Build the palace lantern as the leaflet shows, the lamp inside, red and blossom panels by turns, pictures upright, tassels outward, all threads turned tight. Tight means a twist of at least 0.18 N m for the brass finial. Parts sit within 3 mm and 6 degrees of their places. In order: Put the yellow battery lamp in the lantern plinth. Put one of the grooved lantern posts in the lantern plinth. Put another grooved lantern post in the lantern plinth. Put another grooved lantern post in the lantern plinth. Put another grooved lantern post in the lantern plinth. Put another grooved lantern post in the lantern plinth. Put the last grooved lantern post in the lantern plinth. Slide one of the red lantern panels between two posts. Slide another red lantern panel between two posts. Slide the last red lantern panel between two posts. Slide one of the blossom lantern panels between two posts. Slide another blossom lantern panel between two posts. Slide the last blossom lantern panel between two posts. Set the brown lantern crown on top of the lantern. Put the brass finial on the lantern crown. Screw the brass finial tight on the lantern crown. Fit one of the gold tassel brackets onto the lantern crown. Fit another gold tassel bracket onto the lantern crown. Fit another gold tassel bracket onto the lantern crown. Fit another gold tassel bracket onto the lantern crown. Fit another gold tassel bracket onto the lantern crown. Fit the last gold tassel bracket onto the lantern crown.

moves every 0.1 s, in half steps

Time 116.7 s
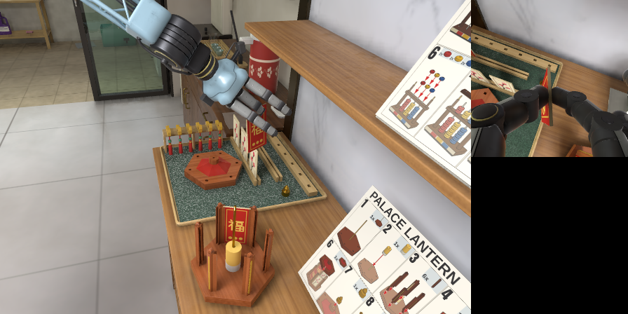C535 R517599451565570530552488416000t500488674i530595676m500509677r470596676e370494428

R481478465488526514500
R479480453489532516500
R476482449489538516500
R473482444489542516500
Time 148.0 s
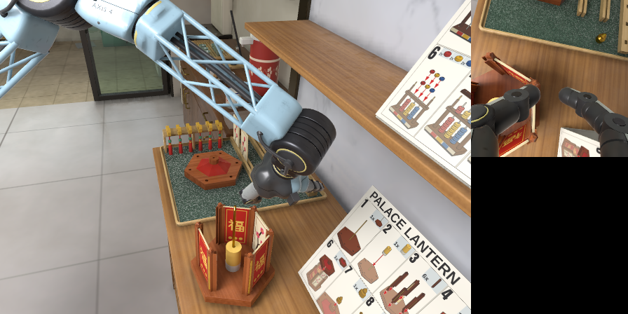C535 R524629405491585552592487538022t500476676i530623658m500522678r470624657e430522403

R486478610497508494500
R482478625497510494500e446470563
R479482628497510496500
R479484630495512497500
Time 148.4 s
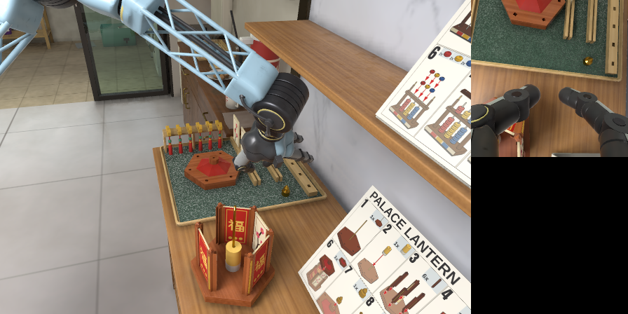C535 R520625430497586551594485532022t500476676i530623658m500522678r470624657e420516415

R479490630495512495500
R477494630493510493500e444486563
R477500630491508494500e447494567
R479504632490508492500e449502568
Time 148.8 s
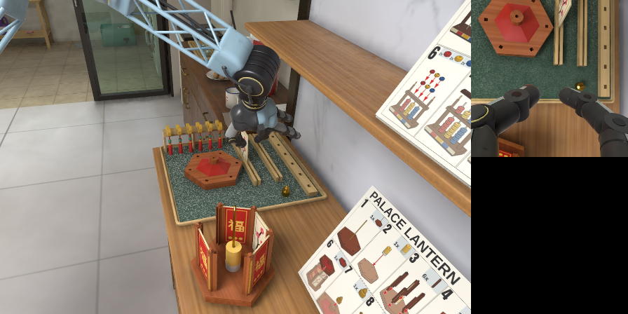C535 R516624457503589546595483525022t500476676i530623658m500522678r470624657e409513427

R479508630488508492500e452508570
R477512630486506492500e453518574
R479518630484504491500e456526579
R479522630484504491500e456536581
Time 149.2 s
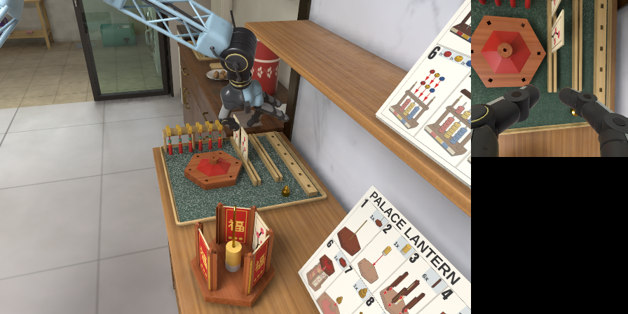C535 R512626484510592537595480523022t500476676i530623658m500522678r470624657e399517443

R479524630482502491500e459546585
R479526628480502489500e461556586
R479528630480502489500e461564586
R480530626482502489500e465574584
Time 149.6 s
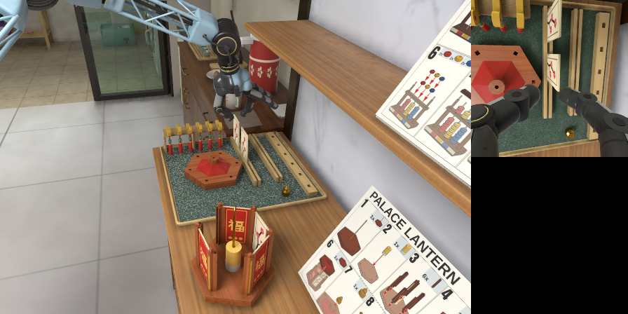C535 R507631510516596524595478524022t500476676i530623658m500522678r470624657e391529460

R482530615482502489500
R486532600482500491500
R494534580484500491500
R503540560486500492500
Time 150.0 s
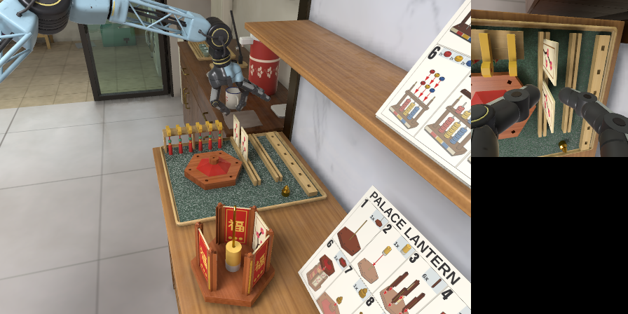C535 R504638532523597511593475526022t500476676i530623658m500522678r470624657e387545474

R515538536491500494500
R522534520
R519522505
R508508501
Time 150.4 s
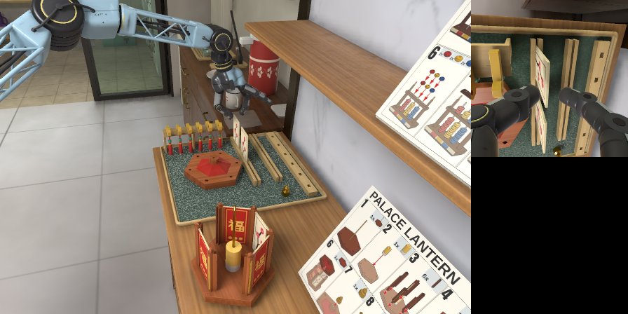C535 R508645537525597507593474527022t500476676i530623658m500522678r470624657e391555477

hold
hold
R504520501499500506500
R507538505498498513500
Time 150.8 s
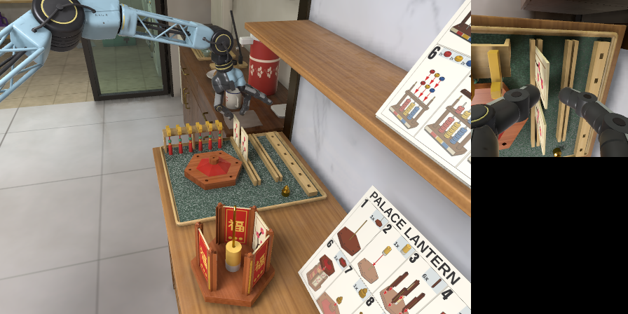C535 R508646537524597507593475527022t500476676i530623658m500522678r470624657e392556477

R509550504497498517500
R505542503497500517500
R502524500
R500510500501500504500
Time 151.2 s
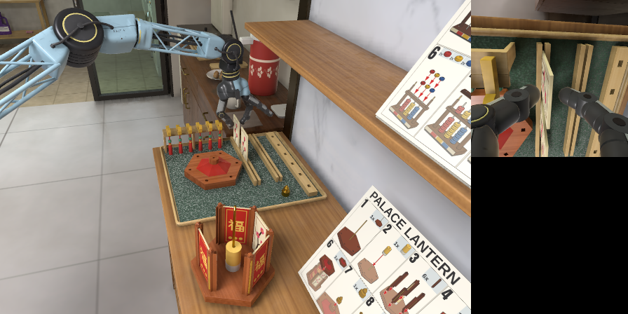C535 R509655538514599504595485528022t500476676i530623658m500522678r470624657e402565476

R498500500
hold
hold
hold
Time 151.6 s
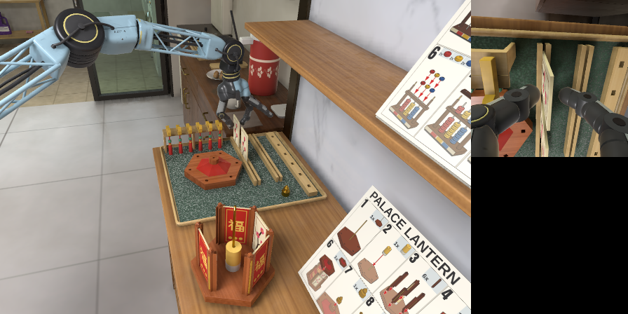C535 R509655538514599505595485528022t500476676i530623658m500522678r470624657e402565475

R500502500t500503500m500497500
R500506500t500505500m500495500
R500506500m500495500
Rt500505500m500495500
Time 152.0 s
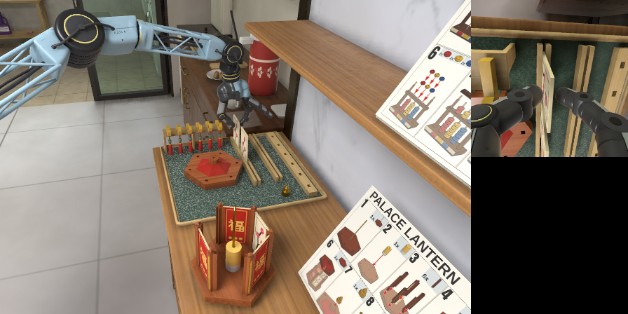C535 R509656538514599505595485528013t500481676i530623658m500517678r470624657e402565475

Rt500505500m500495500
Rt500505500m500495500
Rt500505500m500495500
Rt500505500m500495500
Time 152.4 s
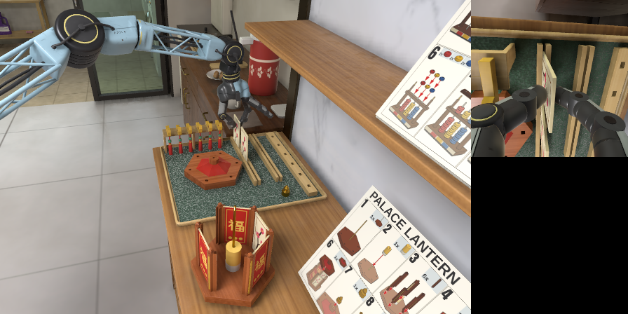C535 R509656538514599505595485528003t500486676i530623658m500512678r470624657e402565475

Rt500505500m500495500
R500496500t500504498i500501499m500492496r500499501
R494482499501500496500t500514493i500498502m500476487r500494505e479484508
R489466496502502491500t500523487i500494505m500463477r500493506e459464512
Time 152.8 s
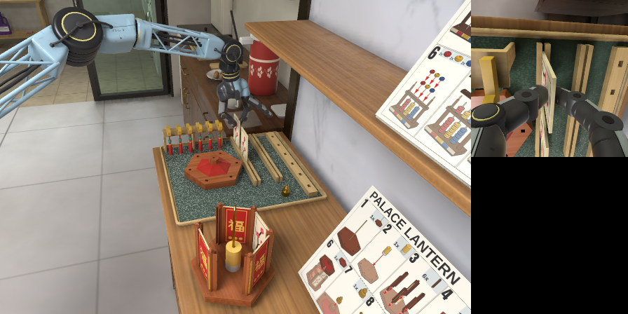C535 R508654538515599506595484528000t500488675i530621660m500509678r470621660e401564476

R485456495507506493500t500526485i500491507m500461475r500492506e456450504
R488454488511516496500i500491507r500492506e461446497
R487454476518530499500i500494504r500492506
R481448463523542502500i500498502m500461475r500492505
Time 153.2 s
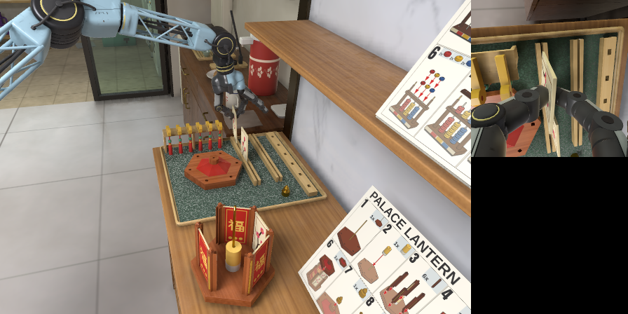C535 R505644535519597513597479511000t500489675i530608670m500509677r470612667e392553476

R478440433519550503500i500499500r500492505
R474440405513552504500r500492505
R474442389505546503500i500498501r500492505e441426478
R476446382497540505500i500494504r500492504e448442481
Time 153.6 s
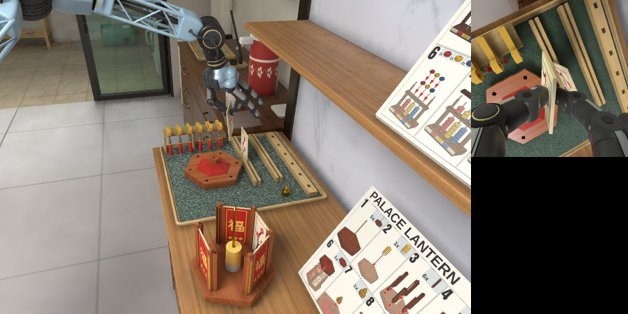C535 R500632515523596515595481475000t500489675i530607671m500509677r470602673e380535471

R480454378491532506500e459456485
R481458375485528507500i500496502r500495502
R481460373483524507500i500499500r500496502
R485462375485522509500
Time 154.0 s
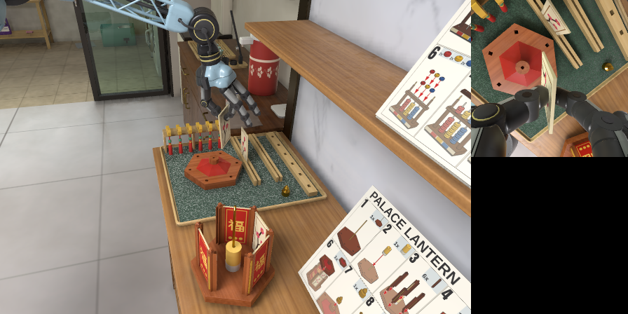C535 R496624489521598503589483458000t500489675i530602674m500509677r470595676e373525467

R489462372487522508500i500498501
R492462369487520508500e498476478
R492466369489518508500i500496502e504478477
R496466369491516508500e511476472
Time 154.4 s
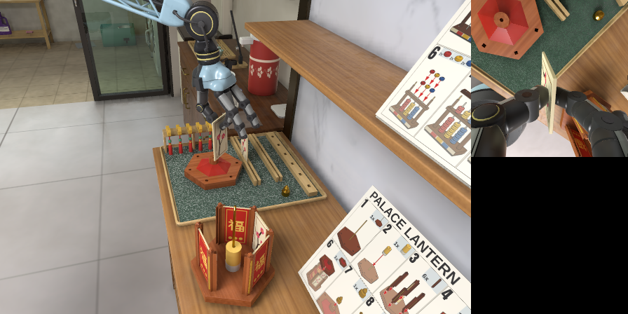C535 R494616462515599495583484447000t500489675i530599675m500509677r470594677e371519461

R504468365495514507500e516472467
R506470367499510504500e521470460
R506476367499508504500e525470457
R508478364499506504500i500498500e528472454
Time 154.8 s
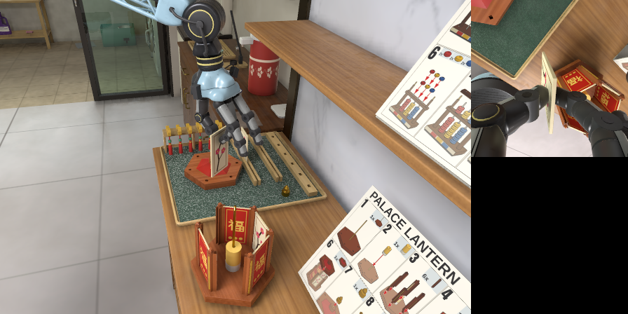C535 R495611434512599493579486441000t500489675i530598675m500509677r470594677e375512452

R504484367497504505500e531478456
R497490372495502507500i500498501e529484460
R490496388494500509500e526492473
R485504409492498510500
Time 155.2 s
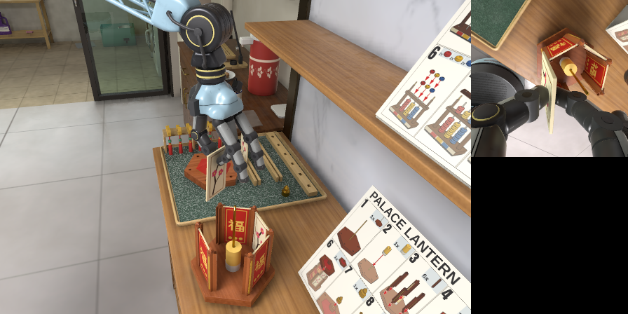C535 R494609408507599491579489440000t500489675i530596676m500509677r470594677e381508444

R487516441491496508500
R490520469493498505500
R496516487
hold
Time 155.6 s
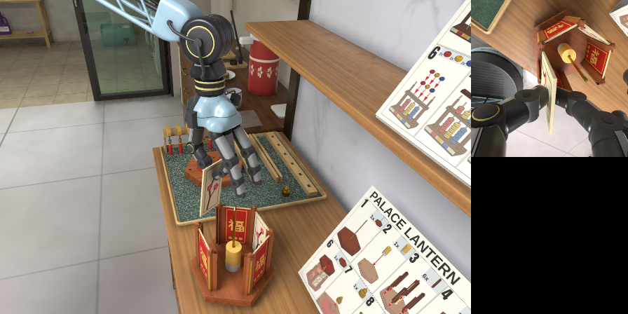C535 R492613402504599487580489442000t500489675i530595676m500509677r470594677e384509443

R500500500498498500500
hold
R498500502
R494506501497500496500
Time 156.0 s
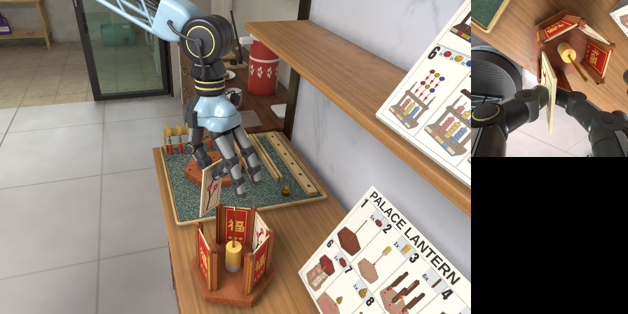C535 R492613402504599486581489442000t500489675i530595676m500509677r470594677e384509443

R490512502497498494500
R492516503
R498516500
R500516500
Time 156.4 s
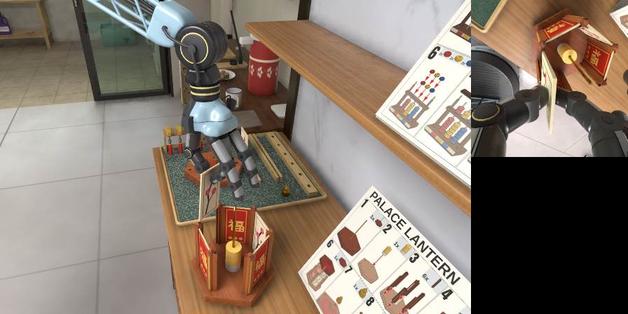C535 R491616402506599485581487443000t500489675i530595676m500509677r470594677e382509444

R500514502
R500508502
R502506502
R500508498502500498500
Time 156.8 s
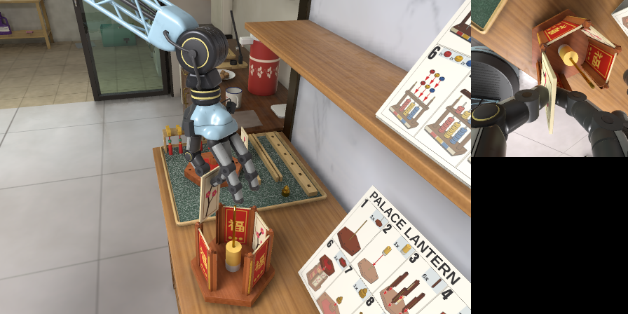C535 R491618403506599485581486443000t500489675i530595676m500509677r470594677e383510445

R497512494505500495500
R494518491509500494500
R492520489511500494500
R495514493507500495500
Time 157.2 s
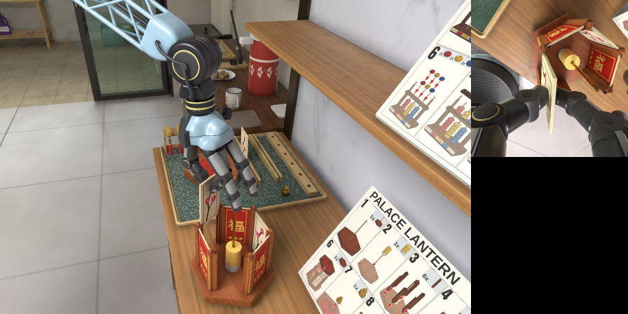C535 R490622401510599491581487442000t500489675i530595676m500509677r470594677e383507441

hold
R500498500
hold
R500502498
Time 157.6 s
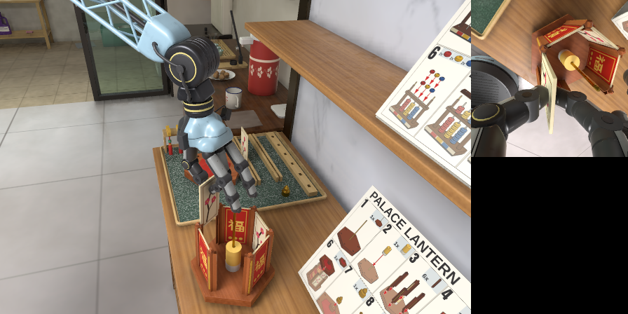C535 R490622401511599492581486442000t500489675i530595676m500509677r470594677e382506440

R498516500
R498534502502500498500e510512510
R498556500e519518513
R500568500
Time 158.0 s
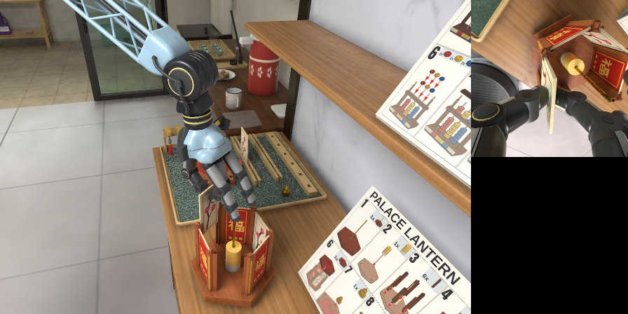C535 R490631401512599492580486442000t500489675i530595676m500509677r470594677e385508442

R500578498
R500578498500500500500
R500568498
R500554500
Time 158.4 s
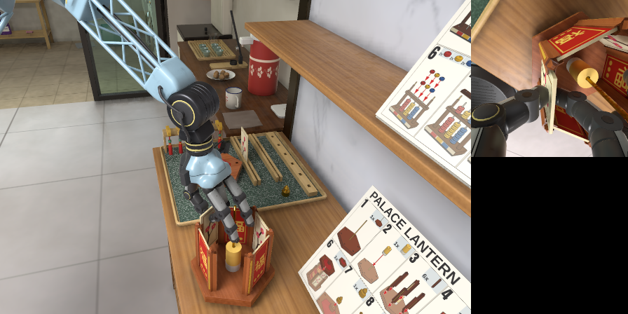C535 R490646401511599492581486442000t500489675i530595676m500509677r470594677e392514444

R500540498
R500528500
R500514500
R500504500
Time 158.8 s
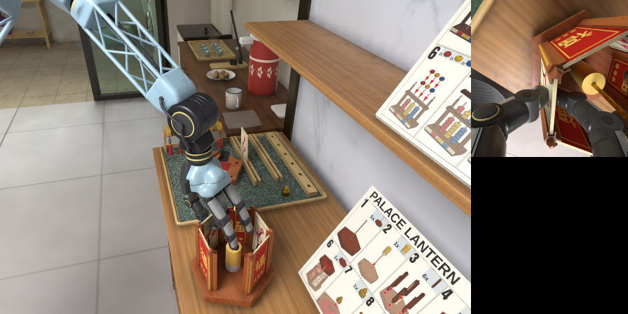C535 R490650401512599492581486442000t500489674i530595676m500509677r470594677e395516444

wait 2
R500502500t500513494m500478489
R500500500t500501500m500499500
Rt500499500m500501500
R500500500
Rt500499499m500499499
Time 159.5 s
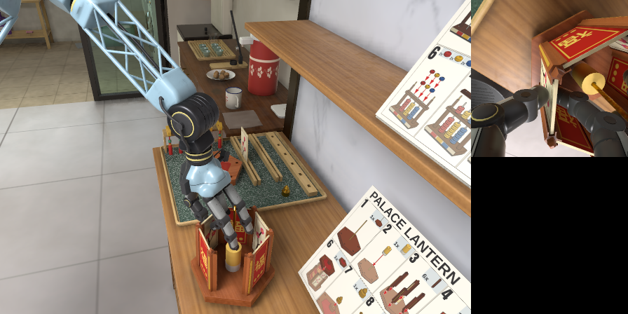C535 R490650401512599492581486442002t500487675i530595676m500512678r470594677e395516444

R500498500m500500499
R500496500t500495500i500502499m500504500r500502499
R500490500t500489501i500515491m500510500r500516492e495502507
R500474502t500489501i500518489r500517491
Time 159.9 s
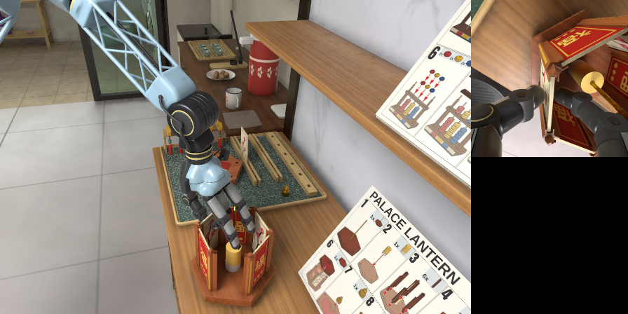C535 R490649401512599492580486442014t500481675i530603672m500518678r470604672e395515444

R500456502t500493501i500519488r500516490
R500436502t500498500i500516489r500513490
R501430508500496500500r500513490
R507438527498488500500i500507495r500510492
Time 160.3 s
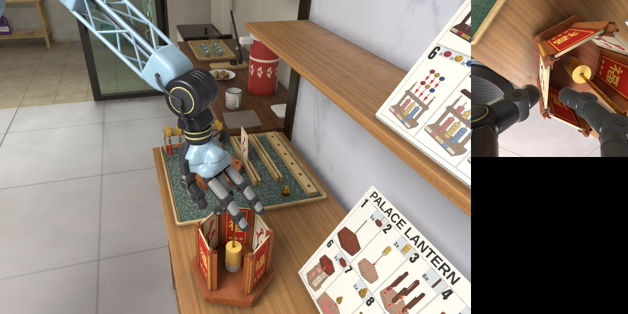C535 R491636402512599493581486444022t500477675i530622659m500522678r470621660e389511443

R513452550498480498500
R519470582498472498500e472498515
R521482606497466496500i500501499e476506523
R522494622497462496500e480510526
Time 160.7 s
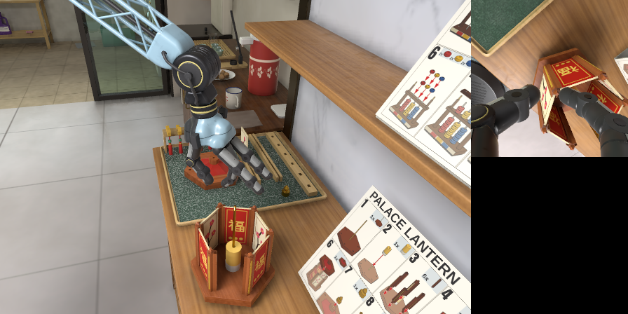C535 R495630420516599493591483463022t500477675i530623658m500522678r470624657e383510445

R522498630499462494500e484510523
R522502632499462494500e488514525
R521504634499466496500e495520527
R521510634501468496500e501526530
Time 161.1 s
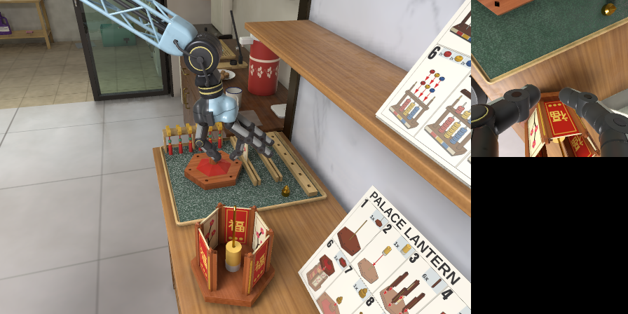C535 R499630448520598496597480488022t500477675i530623658m500522678r470624657e380513451

R523512634501470496500
R523514634501470496500
R523516634501472496500
R522518632503474495500e516544534
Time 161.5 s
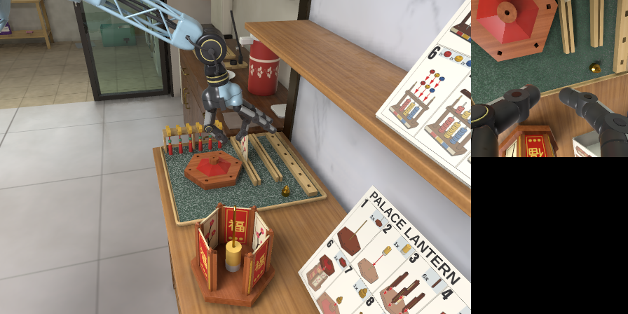C535 R504633477522597501597478509022t500477675i530623658m500522678r470624657e382520458

R524518632503474495500e519550535
R524520630503476495500e523552534
R527522625503478495500
R528526607503484495500
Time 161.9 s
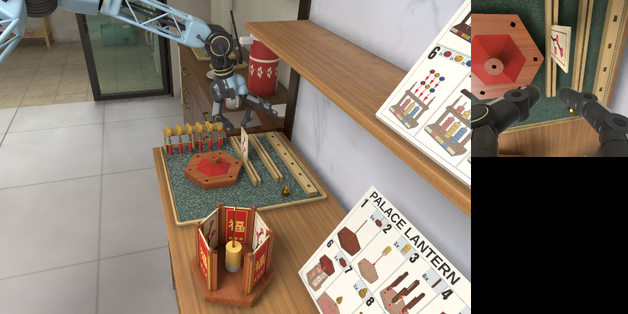C535 R508638504524597505594475525022t500477675i530623658m500522678r470624657e386532466

R532530584503490495500
R534532553
R534532528
R522522510
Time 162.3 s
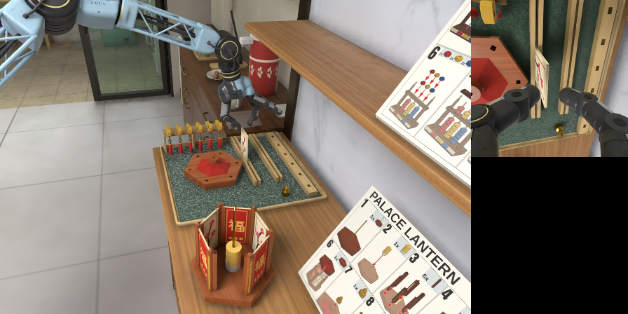C535 R515644514525597506593474527022t500477675i530623658m500522678r470624657e393543469

hold
hold
hold
R502520498501498508500
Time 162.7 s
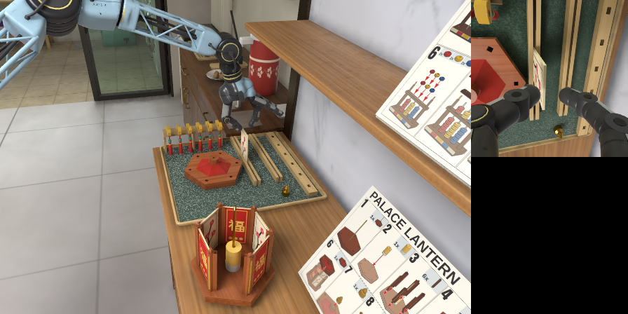C535 R515645514525596507593474527022t500477675i530623658m500522678r470624657e394543469

R503540495501498514500
R507552493497500519500e544544496
R504546499497500517500e543548500
R502528500498500511500
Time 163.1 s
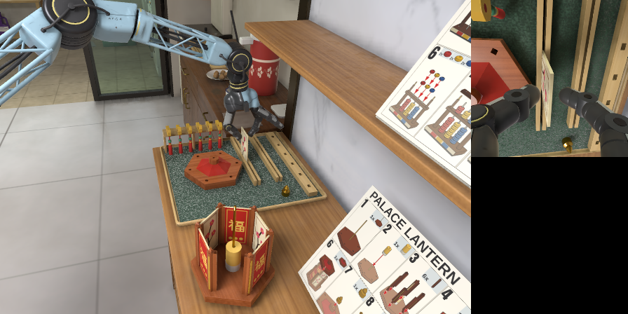C535 R516654514514599505595485528022t500477675i530623658m500522678r470624657e402551469

hold
hold
hold
R500504500t500501500m500499500
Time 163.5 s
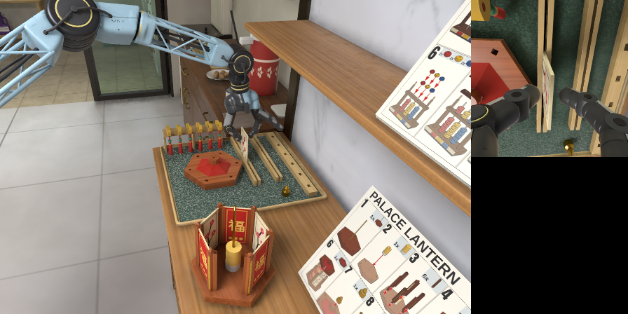C535 R516655514513599505595486528022t500477675i530623658m500522678r470624657e404553469

R500506500t500504500m500496500
R500506500
Rt500504500m500496500
Rt500504500m500496500
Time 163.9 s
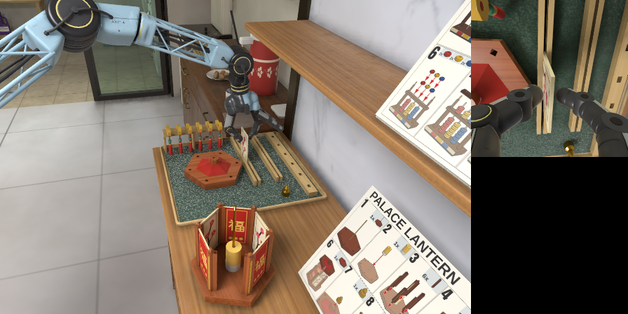C535 R516656514513599505595486528014t500481675i530623658m500518678r470624657e404553469

Rt500504500m500496500
Rt500504500m500496500
Rt500504500m500496500
Rt500504500m500496500
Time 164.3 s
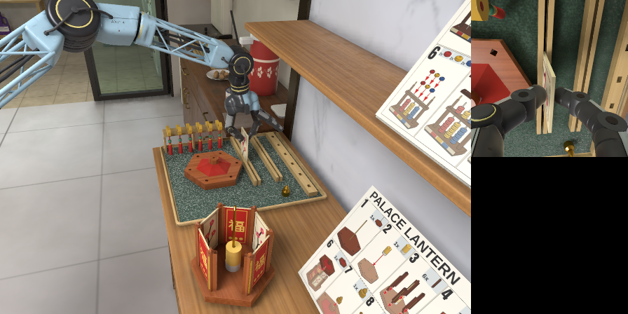C535 R516656514513599505595486528005t500485675i530623658m500513678r470624657e404553469

R500496500t500504500m500496500
R496482499501500496500t500504500m500496500
R489464494502500491500t500504498i500501499m500493497
R483452483504498489500t500513493i500498502m500478488r500494505
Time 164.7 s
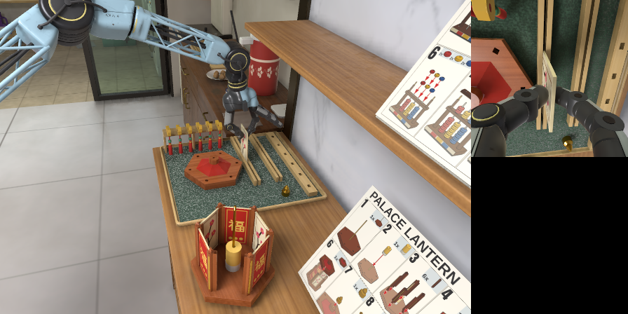C535 R514651513517598507594482528000t500488675i530623659m500511678r470624657e401549469

R480450469503496493500t500522487i500494505m500465478r500493506
R477446443500494498500t500525486i500491507m500462476r500492506
R471438420500490500500i500491507r500492506e465420464
R466432401500486502500i500494504r500492506
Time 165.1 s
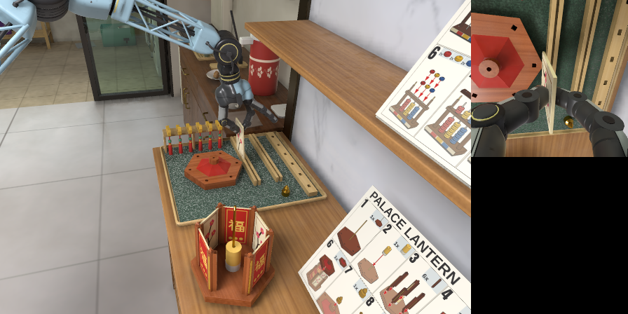C535 R509639500519598510592479533000t500489674i530610669m500509677r470614665e393534463

R463434389499482504500i500498502r500492505
R462438383499480504500r500492505
R464442379499480504500i500501499r500492505e474416425
R463444377499478504500i500499501r500492505e478424423
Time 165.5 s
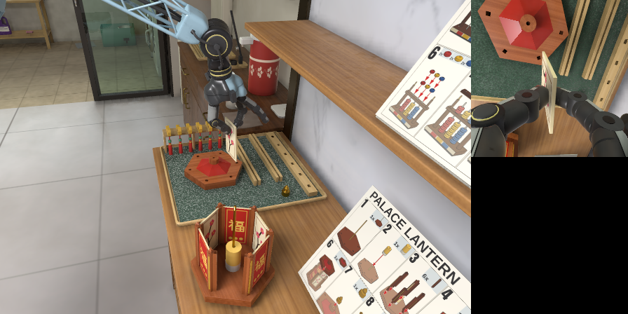C535 R501627475516598512587480546000t500489674i530608670m500509677r470604672e387514448

R467450374499478504500i500496502r500492504e481432420
R468454370499476504500e485438415
R468456370499474504500i500498501r500496502e486444415
R470458369499474504500i500496502r500496502e489450417
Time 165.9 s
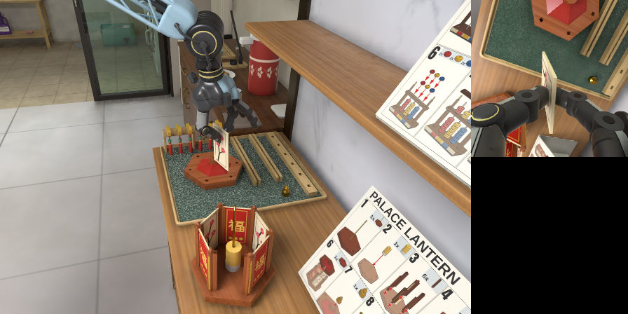C535 R494617449512598515577481561000t500489674i530604672m500509677r470597675e383500430

R472462369497472505500e490456421
R475464366497470505500e492464424
R479468366497466505500i500496502e497472429
R483472365496462503500e503480436
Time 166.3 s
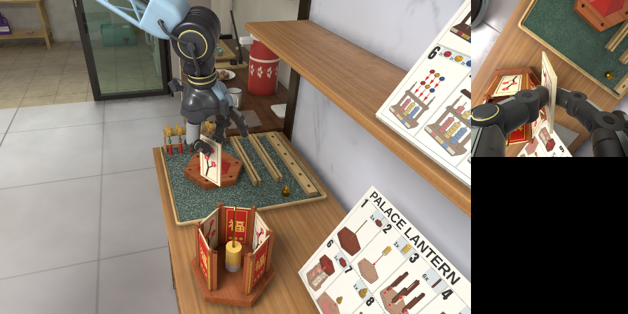C535 R489610421507599516561483577000t500489674i530599675m500509677r470595677e381492413

R492478365494458503500
R501486364494454501500
R512492366494452499500i500498501
R526498367493454495500
